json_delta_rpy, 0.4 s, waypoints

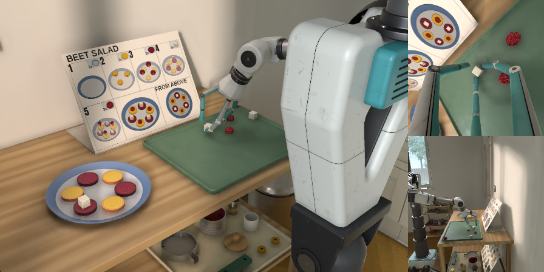R 672 -332 31, 46 16 -88, -83 -29 -48, 36, tips 0 -24 200, 21 12 200, -21 12 200. Base. Camera -251 497 686, 65 -58 -49, -65 -76 2

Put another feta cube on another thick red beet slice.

{"arm": {"position": {"x": 2.5, "y": 1.1, "z": -4.1}, "rotation": {"roll": -0.1, "pitch": -0.1, "yaw": -0.1}, "grip": 0.12, "thumb": {"thumb_x": 0.0, "thumb_y": 6.3, "thumb_z": -0.5}, "index": {"index_x": -7.6, "index_y": -4.1, "index_z": -1.0}, "middle": {"middle_x": 7.6, "middle_y": -4.6, "middle_z": -1.0}}, "base": {"forward": 0.1, "left": 0.4, "turn_left": 0.0}}
